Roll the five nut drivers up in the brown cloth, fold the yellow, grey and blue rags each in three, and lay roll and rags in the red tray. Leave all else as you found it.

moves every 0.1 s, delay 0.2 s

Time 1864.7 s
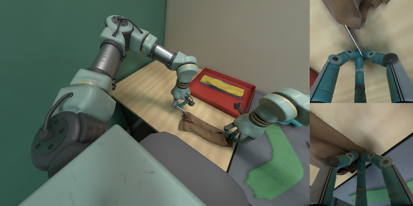C551 R589617296499600502591501459006t500483649i508504646m493504646e625534239 L532617341501600499438500421004t500512646i508494646m499493643e467533357

hold
hold
hold
hold
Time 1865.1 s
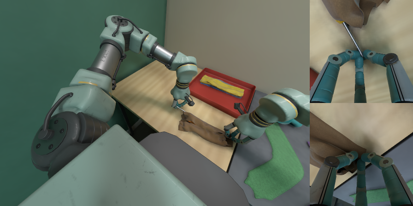C550 R586613295499600502591502458006t500483649i508504646m493504646e621531237 L528613341501600500438500422004t500512646i508494645m498493643e464529357

hold
hold
hold
hold
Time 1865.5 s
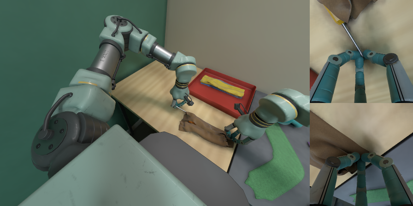C551 R590617295499600501591501459003t500488647i507504646m493504646e626534239 L530617342500600500439500421004t500512646i507493645m498494643e467533356

hold
hold
hold
hold
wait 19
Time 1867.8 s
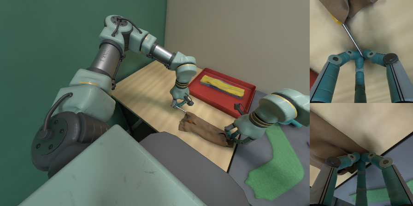C550 R587613294500600501590501457003t500488647i507504646m493504646e622530237 L528614341500600500438500421004t500512646i507493645m498494643e464529357

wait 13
L499499500
L498499501
L496499503
L496499503
L496499503
L496499502
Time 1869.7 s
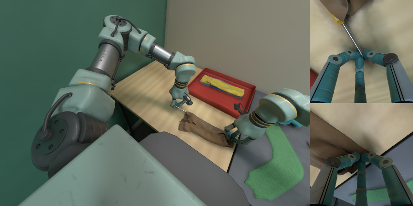C550 R587613294500600501590501457003t500488647i507504646m493504646e622530237 L527614342500600500438500421004t500512646i507493645m498494643e463529357

L496499502
L497499502
L498499501
hold
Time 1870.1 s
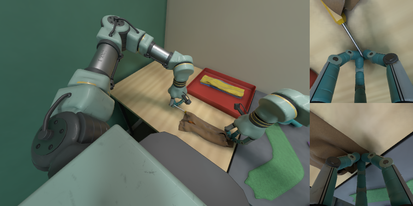C550 R587613294500600501590501457003t500488647i507504646m493504646e622530237 L525614343500600500438500421004t500512646i507493645m498494643e461529357

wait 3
L501499499
L502499499
hold
hold
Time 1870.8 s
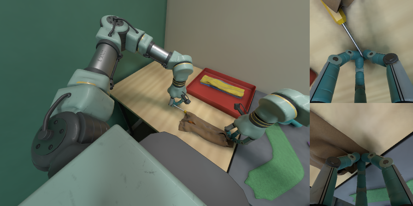C551 R590617295500600501591500459003t500488647i507504646m493504646e626534239 L528617344500600500439500421004t500512646i507493645m498494643e463533357

hold
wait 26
L499499500
L497499502
L494499504
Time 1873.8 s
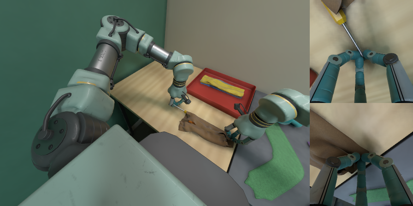C551 R590617295500600501591500459003t500488647i507504646m493504646e626534239 L528617344500600500439500421004t500512646i507493645m498494643e464533357

L493499505
L492499506
L492499506
L492499506
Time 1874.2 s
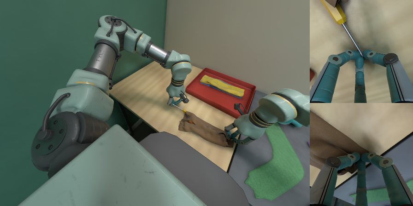C551 R590617295500600501591500459003t500488647i507504646m493504646e625534239 L526617346500600500439500421004t500512646i507493645m498494643e461533357

L492499506
L491499506
L491499506
L491499507
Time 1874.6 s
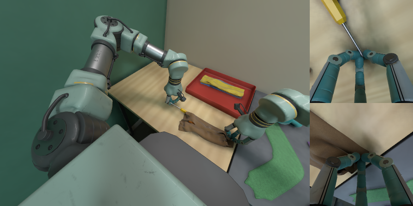C551 R590617295500600501591501459003t500488647i507504646m493504646e625534239 L523617348500600500439500421004t500512646i508493645m498494643e458533357

L491499507
L491499507
L492499506
L492499506
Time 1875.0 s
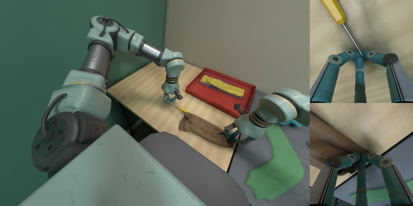C551 R590617295500600501591501459003t500488647i507504646m493504646e626534239 L520617351500600500439500421004t500512646i507493645m498494643e455533356

L492498506
L492499506
L492499506
L492499506
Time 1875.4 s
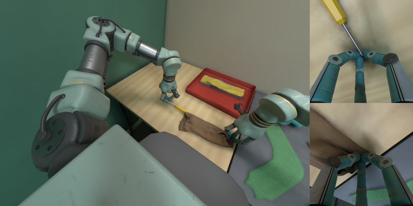C551 R590617295500600501591500459003t500488647i507504646m493504646e626534239 L516617353500600500439500421004t500512646i507493645m498494643e451533356

L491499507
L490499508
L488499510
L487499511
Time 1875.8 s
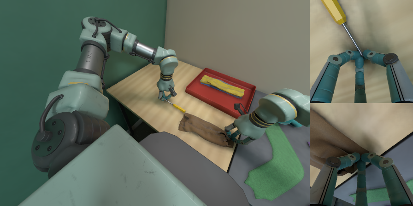C551 R590617295500600501591500459003t500488647i507504646m493504646e626534239 L513617356500600500439500421004t500512646i507493645m498494643e448534356

L486499511
L486499510
L487499510
L489499508
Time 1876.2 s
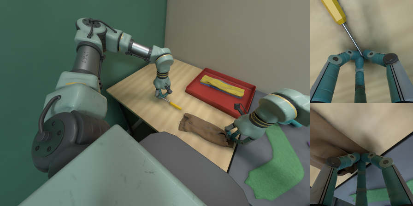C551 R590617295500600501591500459003t500488647i507504646m493504646e626534239 L508617360500600500439500421004t500512646i507493645m498494643e443534355

L491499507
L494499505
L496499504
hold
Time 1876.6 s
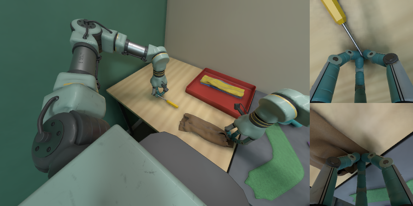C551 R590617295500600501591500459003t500488647i507504646m493504646e626534239 L504617363500600500439500421004t500512646i507493645m498494643e439535354

hold
hold
R501505497 Lt500479488i476515481m518514484
R501504497 Lt500492497i491506495m507505496
R502502497 Lt500501500i501500500m499500500
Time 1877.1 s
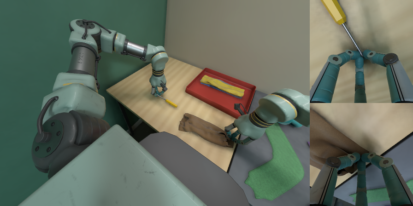C551 R590617295500600501591500459003t500488647i507504646m493504646e626534239 L504617364500600500439500421004t500512646i507493645m498494643e438535354

R502501497 Lt500502500i502499500m498499500
R502499497 Lt500503499i502499499m497498499
R501498497 L499499498t500504499i503499499m496498500
R500497497 Lt500507500i506498500m489496502
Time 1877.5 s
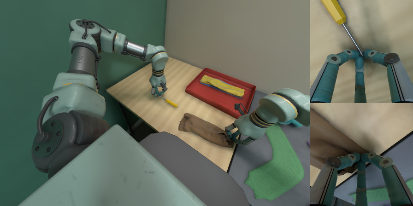C550 R587613294500600500590500457003t500489647i507504646m493504646e622530237 L501614364500600500438500421008t500515647i510492646m496492644e435531354

Li507498501m489497503
R500498499 L500498499t500503501m491499503
Ri502501500m498502500 Lm495500502
Rt500499500 Lm497500501
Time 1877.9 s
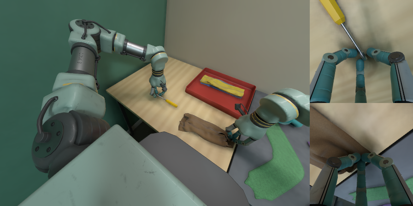C550 R587613293500600500590500457002t500489647i507504646m493504646e621530237 L501614364500600500438500421022t500522646i516490646m486489645e435531354

Lt500499500i501500500
hold
R500498498t500492500i507504500m492504500 L500497499t500507500i507496500m493497500
R500496498t500484500i514509500m485508500 L500495499t500508500
R500493498t500485500i514508501 L500492499t500506500m494497500
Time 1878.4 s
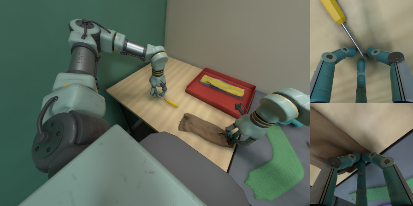C550 R587613293500600500590500457005t500489647i509505646m491506646e621530237 L501614364500600500438500421025t500521647i518490646m483489647e435531354

R500491499 L500489498
R500490499i505503500 L500488498i501500500
R501490499 L500488498
R501490498 L500488498
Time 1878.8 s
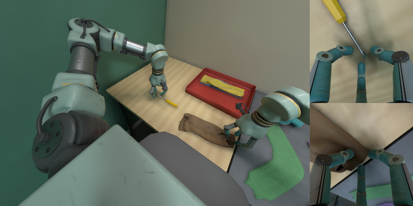C550 R587611293500600500590500457036t500473647i522513647m478513646e621529236 L501612364500600500438500421040t500528647i524486646m476486647e434530354

R500491498 L501488497
R500491498 L503488496
R500492498 L504489494500499500500
R500492497 L506490492
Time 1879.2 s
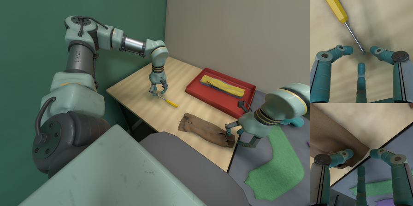C550 R587608293500600500590500457039t500472647i524514646m476514646e621527236 L501608364500600500438500421040t500528647i524486646m476486647e434528353

R500493497 L508491489500498500500
R500494497 L510492486500497500500
R500495497 L512493483500497500500
R499496496 L514494481500497500500
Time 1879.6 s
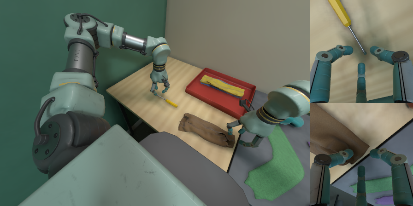C550 R587606293500600500590500457039t500472647i524514646m476514646e621525235 L503605361500600500439500421040t500528647i524486646m476486647e435527353

R499496496 L515494480500497500500
R499496496 L515494480500496500500e517493502
R499495496 L514493480500496500500
R499495496 L514493480500496500500
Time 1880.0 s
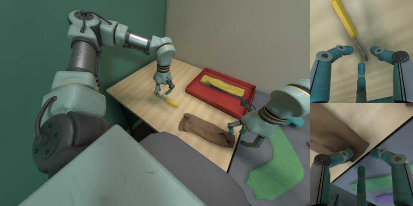C550 R587604292500600500590500457039t500472647i524514646m476514646e621524234 L507603355500600500442500418040t500528647i524486646m476486647e439525354

R499495496 L515493480500496500500
R499495496 L515494480500496500500
R499495496 L515494480500497500500
R500496496 L514494480500497500500
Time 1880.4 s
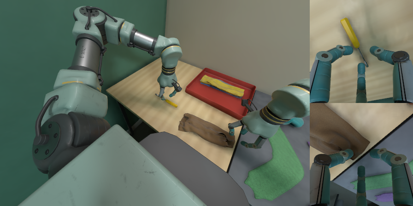C550 R587603291500600500590500457039t500472647i524514646m476514646e621524233 L513601349500600500447500415040t500528647i524486646m476486647e445523354

R500496496 L514494480500497499500
R499496496 L514494479500496499500
R499495496 L515494480500496500500
R499495497 L515494480500496500500
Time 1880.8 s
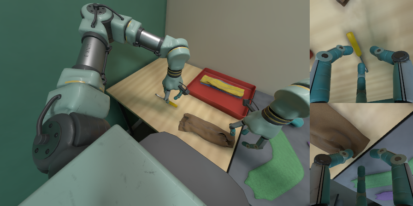C550 R587602290500600500590500457039t500472647i524514646m476514646e621523232 L518599342500600500450500413040t500528647i524486646m476486647e451521354

R499495497 L514494480500497500500
R499496496 L514494479500497500500
R498495495 L513495479500496500500
R498495495 L513496479500495500500
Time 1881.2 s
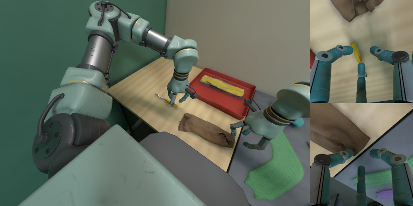C550 R586601289500600500590500457039t500472647i524514646m476514646e621522231 L523598335500600500454500411040t500528647i524486646m476486647e458520354

R497495494 L513498478500495500500
R496495494 L512499478500496500500
R496495494 L510500479500496499500
R496496494 L508501482500496499500
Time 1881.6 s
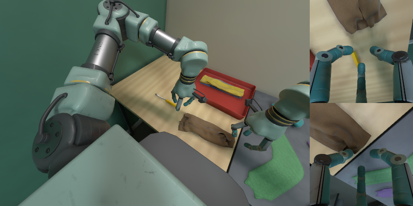C550 R586599288500600500590500457039t500472647i524514646m476514646e622521230 L528596328500600500459500409040t500528647i524486646m476486647e466519354

R497496495 L506501485
R497497496 L505500488499498500500
R498497497 L503500491499498500500
L502499494
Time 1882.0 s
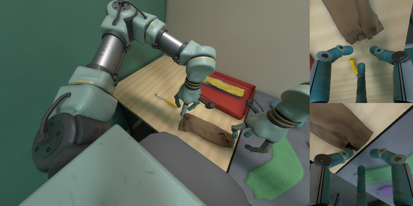C550 R584598286500600500590500457039t500472647i524514646m476514646e622520229 L532597321500600500464501407040t500528647i524486646m476486647e472519353

hold
L500499498
R499499499
hold
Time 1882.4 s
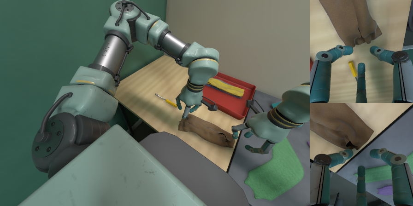C550 R584598285500600500590500457039t500472647i524514646m476514646e622520229 L533597319500600500465500406040t500528647i524486646m476486647e474520353

hold
hold
hold
L498499500
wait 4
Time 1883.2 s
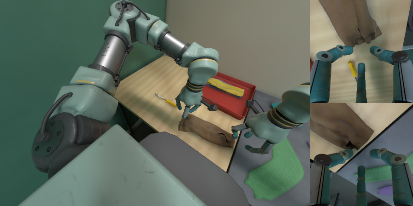C550 R584598285500600500590500457039t500472647i524514646m476514646e622520229 L532597319500600500465500406040t500528647i524486646m476486647e473520353

R500499499502497501500t500502499i498499499m502499499 L499499499499499499500t500497499i497501499m503502499
R500500499504493502500t500508497i491495497m509495497 L500500500497498497500t500491497i490506496m511506496
R501501499507490503500t500502500i498499500m502499500 L500501500495498495500t500497499i497502499m504502499
R501502500508487504500t500507498i491495497m509495497 L500502501494497493500t500492497i490506496m510506496
R501502500509486505500t500497502i503501502m497502502 L500502501494497493500t500501501i500500501m500500501
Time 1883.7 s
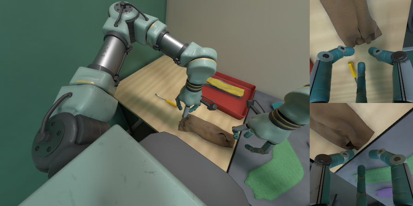C550 R584598285499600503592502462030t500477645i520512645m480511645e622520228 L532598319502600497466498406029t500523645i519489645m481489645e472521353

R501503500510484505500t500498501i502501502 L500503501493496492500t500503502i504498502m496498502
R502503500510484505500 L501503501492497492500i506496503m493496503
R502503500510484505500 L500503501492496492500
R502502500510484505500 L500504502492497493500
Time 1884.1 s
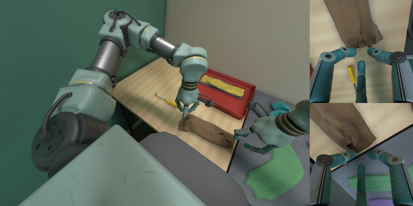C550 R585599286492599513597511480031t500476646i520512646m480512646e626524221 L533599319511599489470493405028t500524646i519489645m482490645e466525355

R501503500510484505500 L500504501492496492500
R502503500510484505500 L501503501492497492500
R502503500510484505500 L501503501493496492500
R502503500510484506500 L501503502493497492500
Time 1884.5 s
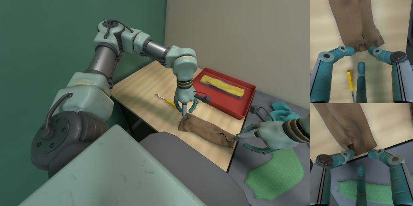C550 R585601286482596523598518502033t500475646i521512647m478513647e629530214 L534600320521596480473486405034t500525647i521488646m478488646e458532357

R502503500510485505500 L500504501493496492500
R502503500509486505500 L500503501493497493500
R501502500508487504500 L500502501493497494500
R501501500507489504500 L500502501495498495500e488508500
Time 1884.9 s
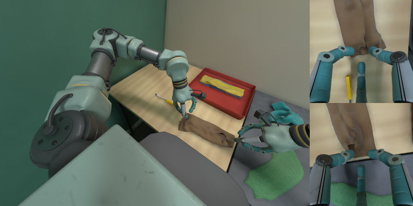C550 R586602287471591530595523523033t500475646i521512647m478513647e631536207 L535602320531591473476480405034t500525647i521487646m478488646e451538358

R501501500505492503500 L500502500496498496500
R500500500503495502500 L500500499498499497500
hold
hold
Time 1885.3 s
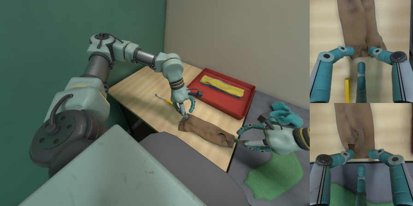C550 R586603287463587532590525537033t500475646i521512647m478513647e632540203 L535603321537587468477475406034t500525647i521487646m478488646e446542358

L499499499
R500499499
R500499499501500499500i498499500m501499500 Lt500499500
R498500499502497497500t500504499i494497498m505497498 L500500499499500502500t500496499i496503499m504503499
R496501499503493494500t500501500i499499500m501500500 L502501498499500504500t500498500i499501500m501501500
R495501500504490490500i501500500m500500501 L503503497498500506500t500496499i496503499m505503499
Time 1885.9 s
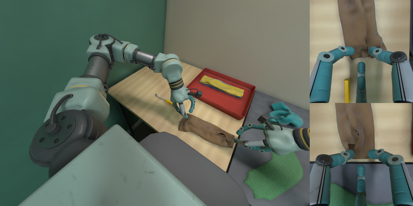C550 R586604287462587533589524538032t500475646i520512647m479512647e632541203 L535603321538587468477475406034t500525647i521488646m478488646e445543358

R494502500505488489500m499501501 L504503497499501506500t500501501i501499501m500499501
R494502500506488488500 L503503497498501507500t500501500
R493502499506487488500 L503503496498501507500
R494502500507487488500 L504503496498500507500
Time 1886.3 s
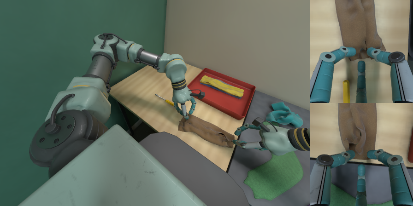C550 R585605288468589533586512550030t500476646i520511647m480512647e631539205 L536605320532588466478472407028t500522647i519489646m481489646e449542358

R494502500506487488500 L504503496498500507500m499500500
R494503500506487488500 L504503497498501507500
R494502500506487488500 L503503497498501507500
R494503499506488488500e498493508 L503504497499501506500
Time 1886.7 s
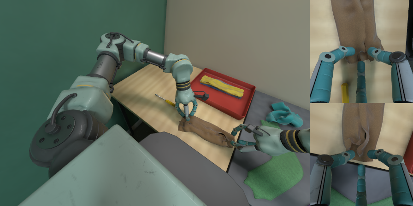C550 R583606288476590535577495564031t500476646i520511647m480512647e631538207 L537606319524590463481467408031t500523646i520488647m480488647e455542359

R495503500506490490500 L503504497499500505500
R495504500504493493500 L503505497499500503500
R497505501 L502505497499500502500
R498506501 L501506497
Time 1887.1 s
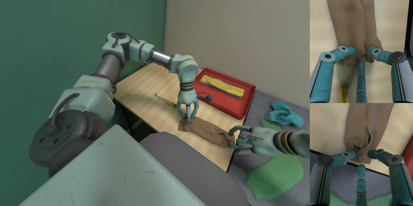C550 R582607288483591539565480573031t500476646i520511647m480512647e630535209 L538608318517591461482464408031t500523646i520488647m480488647e461541358

R499506501 L501505497
R499505501 L501504498
R499503501 L501503498
hold
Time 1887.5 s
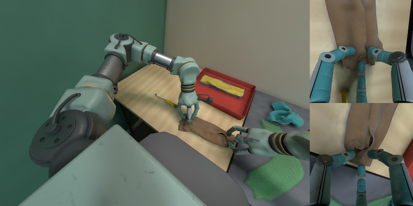C550 R581609289484591539564479574031t500476646i520511647m480512647e630536211 L539610317515591460483463409031t500523646i520488647m480488647e463543358

R499500499
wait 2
R499499500t500505500i495498500m505497500 Lt500495500i495503500m505503500
R499499501
Rt500505500i495498500m505497500 L500499499m505503500
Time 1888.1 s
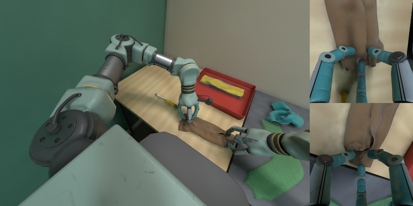C550 R581610289484591539564479574031t500476646i520511647m480512647e630537211 L539611317516591460483463409031t500523646i520488647m480488647e464543358

R498499501t500505500i495497500m505497500 Lt500495500i495503499m505503499
R498500501t500505500i495497500m505497500 L500499498i495503499m505503499
R499500501t500505500i495497500m505497500 Lt500495500i495503500m505503500
R499500501t500505500i495497499m505497499 Lt500495500m504502500
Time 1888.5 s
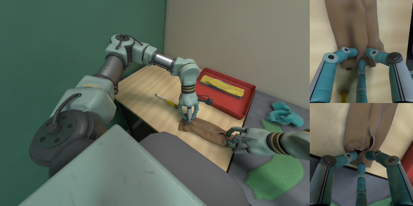C550 R581610290484591539564479574019t500482646i515509647m485509647e630537212 L540611317516591460483463409019t500518646i515491647m485491647e464543358

Rt500505500i495497499m505497499 L500500498t500495500i496502500m504502500
R499499500t500505500i495497500m505497500 Lt500495500i500501500m505503500
Rt500505500 Lt500495500
Rt500505500i496497500m504497500 Lt500495500i501500500m505503500
